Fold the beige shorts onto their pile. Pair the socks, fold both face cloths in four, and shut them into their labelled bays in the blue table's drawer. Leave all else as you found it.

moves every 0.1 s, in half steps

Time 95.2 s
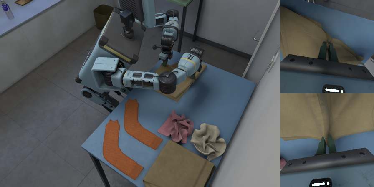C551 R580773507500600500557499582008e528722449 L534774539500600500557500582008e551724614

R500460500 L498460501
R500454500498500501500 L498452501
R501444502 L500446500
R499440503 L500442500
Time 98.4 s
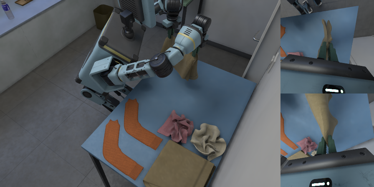C551 R571714495499600500582501558008e518689449 L540715540500600500582500557008e542690611

B502490487
B504485480
B505481474
B505477469
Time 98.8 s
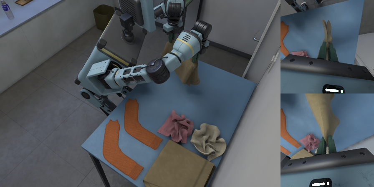C551 R569714479499600500585501552008e513689439 L540715526500600500585500552008e547690600

B505473464
L499498498 B506470460
B507467456
B507465453
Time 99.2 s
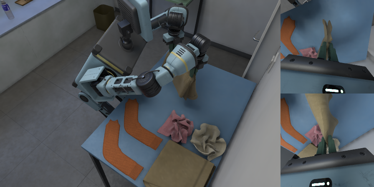C551 R562714454499600500590501543008e501689418 L539715504500600500590500543008e553690573

B508463451
B508462450
B508462449
B507462449
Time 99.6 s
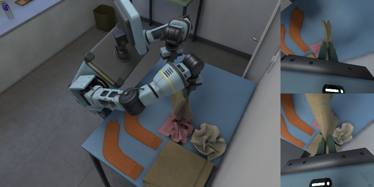C551 R546714415499600500596501527008e483689393 L532715469500600500596500527008e557690539

B507462450
B507464452
B507466455
B506469458
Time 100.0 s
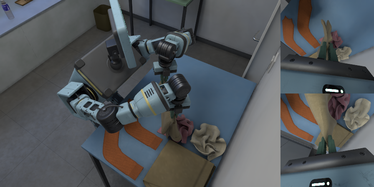C551 R530714389499600501599501515008e461689372 L522715444500600500599500514008e556690506

B506472462
B505476467
B505479472
B504483478
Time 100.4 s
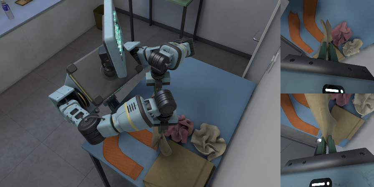C551 R513714368499600501600501504008e445689360 L511715423500600500600500503008e553690483

B503488484
B502493490
hold
hold
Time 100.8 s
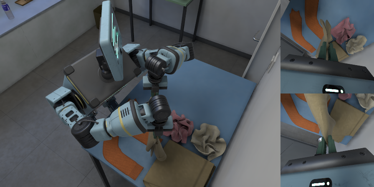C551 R509714363499600501600501501008e439689356 L509715419500600500600500501008e551690476

hold
hold
hold
hold
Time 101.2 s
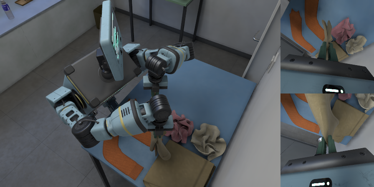C551 R509714364499600501600501501008e439689356 L509715419500600500600500501008e551690476

hold
hold
hold
hold
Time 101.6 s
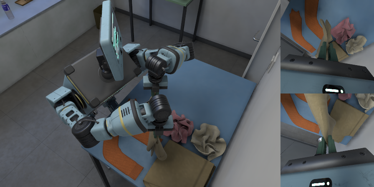C551 R509714364499600500600501501008e439689356 L509715419500600500600500501008e551690476

hold
hold
hold
hold
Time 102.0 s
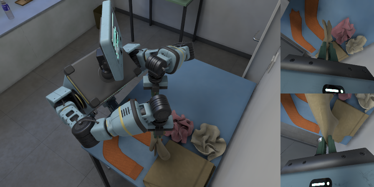C551 R509714364499600500600501501008e439689356 L509715419500600500600500501008e551690476

hold
hold
hold
hold
